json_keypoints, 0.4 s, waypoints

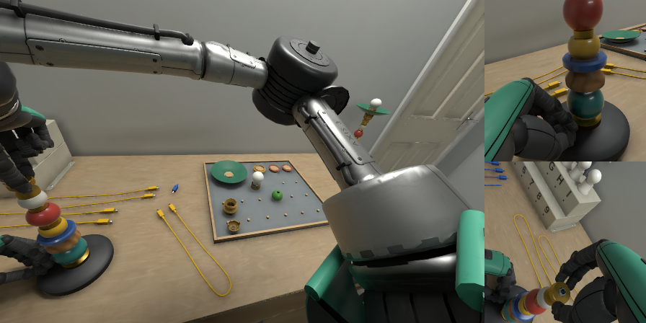R 525 45 256, -1 0 -100, 99 14 -1, 21, tips 13 29 124, 23 65 125, 6 64 125, -10 40 59, -21 40 54. L 529 93 40, -20 -58 -79, -73 63 -27, 0, tips 14 -42 123, 21 -51 126, 4 -52 125, -12 -49 120, -28 -53 109. Base. Head -41 24. Camera 171 -61 474, 58 -60 -55, -64 -76 15
{"right": {"points": [526.1, 44.8, 376.0, 505.3, 42.1, 256.2, 545.5, 47.6, 255.9], "thumb": [12.9, 29.2, 124.1], "index": [23.2, 65.5, 125.2], "middle": [5.9, 64.2, 124.7], "ring": [-9.6, 40.3, 59.3], "little": [-21.0, 39.6, 53.5]}, "left": {"points": [553.0, 163.1, 135.0, 521.6, 99.6, 37.7, 536.2, 87.1, 43.2], "thumb": [14.4, -42.0, 123.4], "index": [21.4, -51.5, 125.7], "middle": [3.8, -51.8, 124.6], "ring": [-11.9, -48.9, 120.1], "little": [-28.0, -53.1, 109.4]}, "base": [0.0, 0.0, 0.000], "head": [-0.714, 0.418]}

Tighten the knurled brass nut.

{"right": {"points": [528.7, 46.4, 374.4, 519.3, 55.3, 254.4, 536.4, 36.2, 254.4], "thumb": [17.0, 38.0, 122.1], "index": [23.2, 62.5, 124.2], "middle": [5.9, 60.2, 123.6], "ring": [-10.5, 42.1, 55.7], "little": [-21.0, 40.6, 51.5]}, "left": {"points": [553.2, 162.8, 126.5, 520.1, 99.5, 29.5, 534.7, 87.0, 34.8], "thumb": [15.5, -44.9, 122.9], "index": [21.0, -48.5, 125.0], "middle": [3.7, -51.9, 124.8], "ring": [-12.4, -51.9, 121.8], "little": [-27.9, -53.1, 109.4]}}
